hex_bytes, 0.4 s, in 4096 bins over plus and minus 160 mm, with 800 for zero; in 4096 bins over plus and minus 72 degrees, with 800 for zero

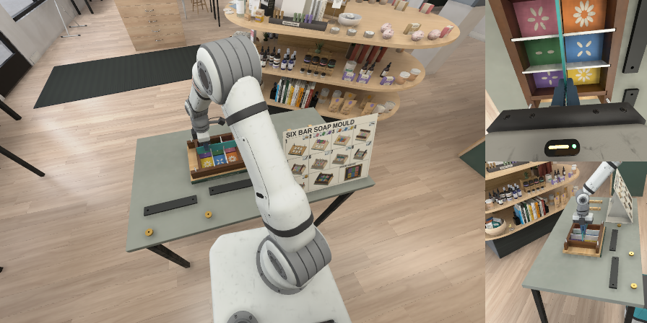R -169 640 559, 0 100 0, 27 0 -96, 3. Base. Camera 1563, 0 80 60, 100 0 0

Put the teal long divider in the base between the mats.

803802877800800800FFF800800800
